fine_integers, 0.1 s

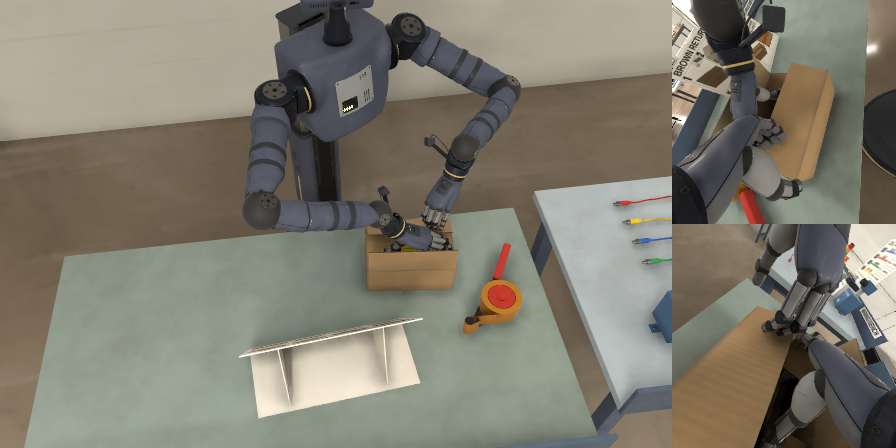R 481 -79 873, 3 2 -100, 61 79 4, 96, tips 17 -37 106, 21 128 108, 4 132 108, -13 130 105, -30 124 85. L 442 29 929, -3 16 -99, -18 97 17, 65, tips 15 -7 124, 21 -87 125, 4 -87 125, -11 -86 121, -28 -89 109. Base. Camera 1159 -823 2273, -51 35 -79, 62 79 -4
48058,-7944,87348,10020,29577,507,9600,1705,-3662,10606,2100,12798,10839,369,13152,10767,-1256,13032,10504,-3019,12371,8508,44200,2920,92914,2815,-31051,-2613,6471,1513,-708,12401,2125,-8669,12487,391,-8690,12532,-1144,-8584,12083,-2807,-8918,10929,0,0,0

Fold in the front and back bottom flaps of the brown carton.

47859,-8145,86648,10104,29750,-28,9600,1555,-3312,10909,2132,12551,11006,458,12006,11464,-1257,13018,10512,-3042,12518,8417,44604,2890,90910,2867,-31007,-2679,6444,1554,-736,12449,2129,-8671,12484,394,-8686,12536,-1242,-8798,12133,-2806,-9017,10879,3,0,1
